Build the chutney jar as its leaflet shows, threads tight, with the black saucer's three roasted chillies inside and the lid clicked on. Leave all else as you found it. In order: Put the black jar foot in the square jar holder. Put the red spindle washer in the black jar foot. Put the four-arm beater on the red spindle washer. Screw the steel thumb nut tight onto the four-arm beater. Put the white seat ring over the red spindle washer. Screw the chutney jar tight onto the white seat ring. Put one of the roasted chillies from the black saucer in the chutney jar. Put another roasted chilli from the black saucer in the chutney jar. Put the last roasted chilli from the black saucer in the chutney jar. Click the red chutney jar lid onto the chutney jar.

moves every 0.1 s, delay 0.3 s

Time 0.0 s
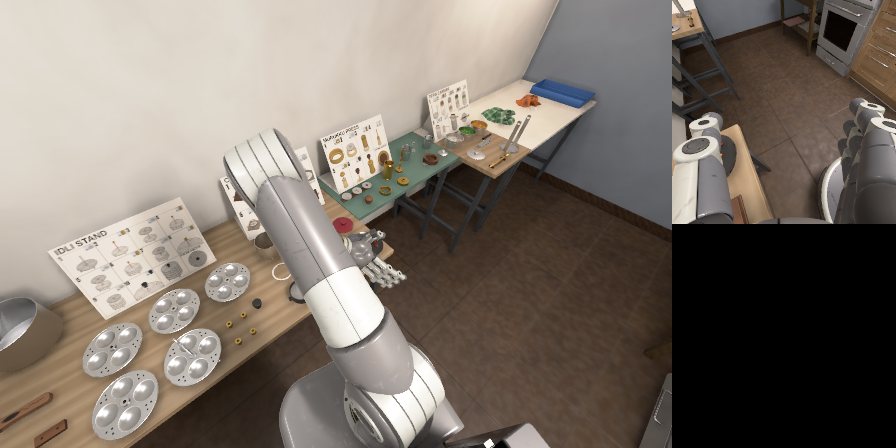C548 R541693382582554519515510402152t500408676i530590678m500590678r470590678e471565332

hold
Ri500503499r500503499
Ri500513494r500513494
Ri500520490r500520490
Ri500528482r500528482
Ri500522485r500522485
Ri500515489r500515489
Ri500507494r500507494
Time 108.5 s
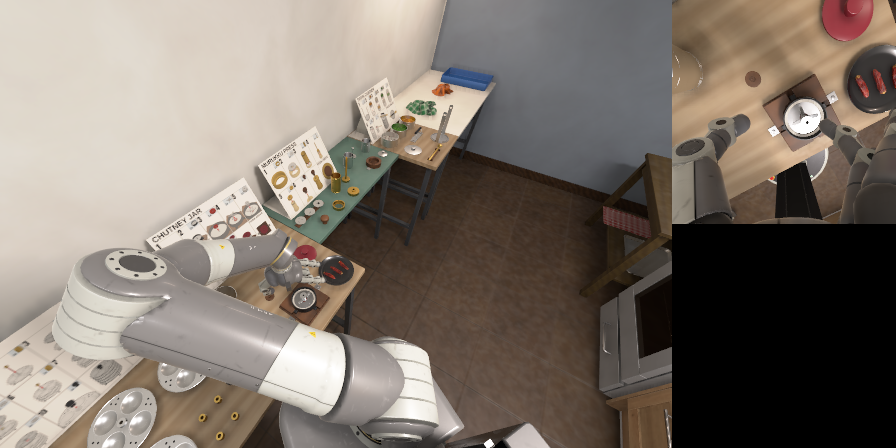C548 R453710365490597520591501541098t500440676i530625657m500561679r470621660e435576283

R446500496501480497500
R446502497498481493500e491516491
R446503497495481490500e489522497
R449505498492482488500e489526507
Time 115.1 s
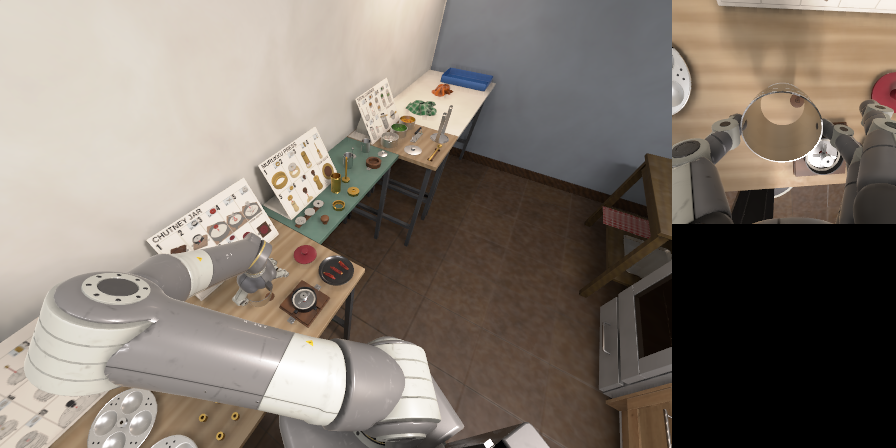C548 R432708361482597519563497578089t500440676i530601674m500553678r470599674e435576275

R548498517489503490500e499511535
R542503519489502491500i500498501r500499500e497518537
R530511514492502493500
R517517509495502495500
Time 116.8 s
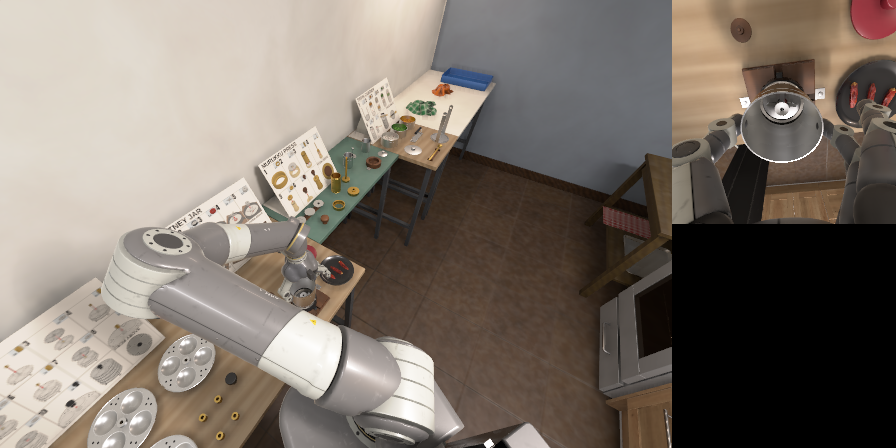C548 R469715367501600500569500572089t500440676i530598675m500553678r470594676e435583298

hold
R500501500500520501500
R501501499500540501500e502498503
R501501499500548500500
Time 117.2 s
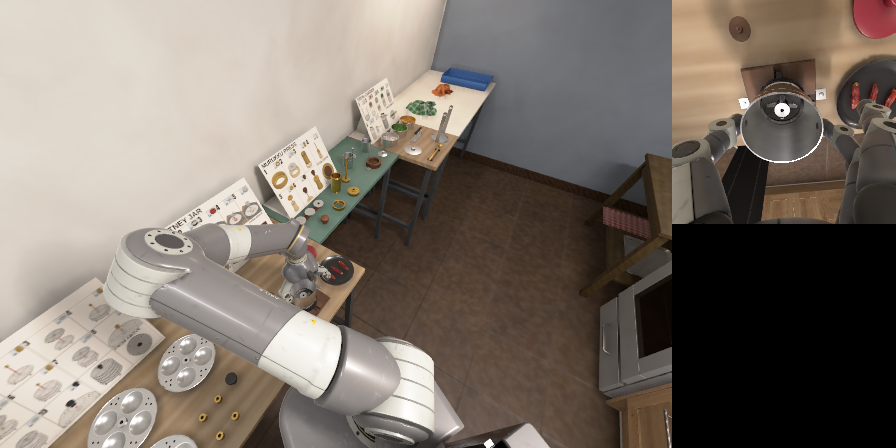C548 R469716367501600500569499572089t500440676i530598675m500553678r470594676e435584298

R500501499500549500500
R500501499500548501500
R500501499500548501500e502498502
R500501499500548501500
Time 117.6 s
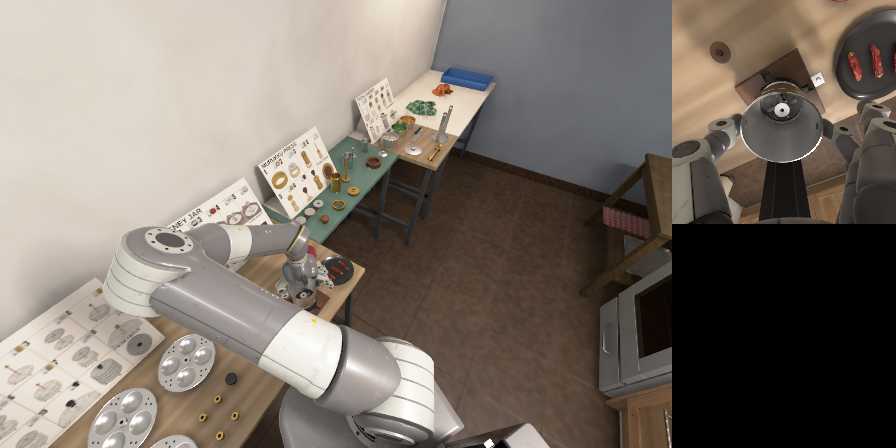C548 R469716366501600500595499532089t500440676i530598675m500553678r470594676e435583298

R499501499500547501500
R499501499500547501500
R499501499500548500500e500499500
R499501499500548500500
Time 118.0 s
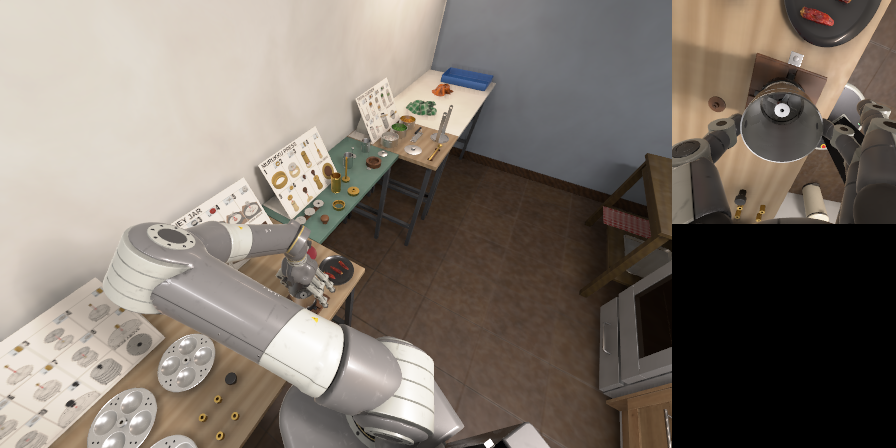C548 R469716366501600500591499459089t500440676i530598675m500553678r470594676e437581299

R499501499501547501500
R499501499501547501500e501499500
R498501500501548500500
R498501500500547500500
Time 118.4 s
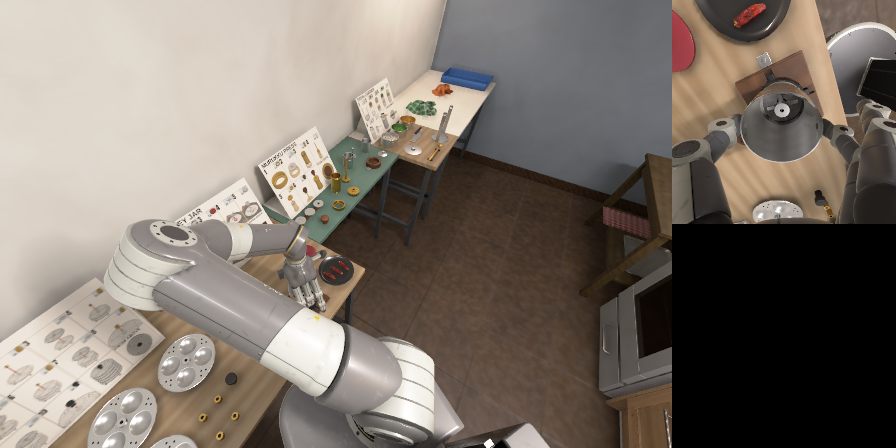C548 R468717365501600500540499408089t500440676i530598675m500553678r470594676e437581300

R498501500500547500500
R499502501501548500500
R498501501501548500500e499502499
R498501500501547500500
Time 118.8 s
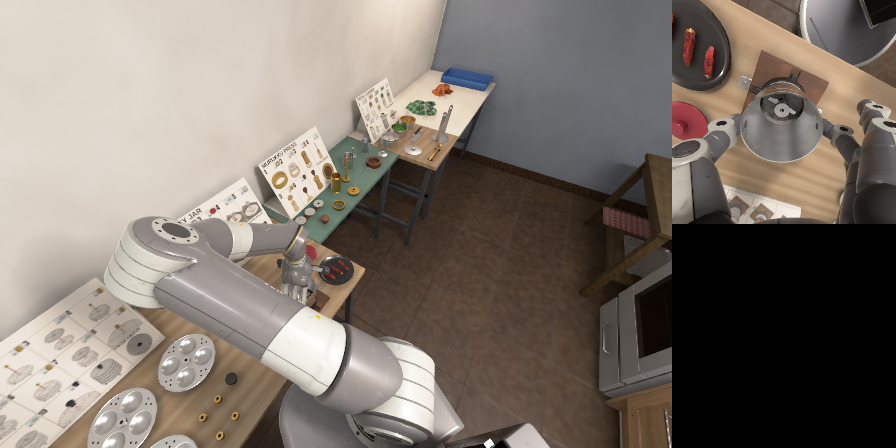C548 R468716365500600500469500405089t500440676i530598675m500553678r470594676e438579300

R499501501501547500500
R499501501500547500500
R499501501500547500500e498503500
R499501501500547500500
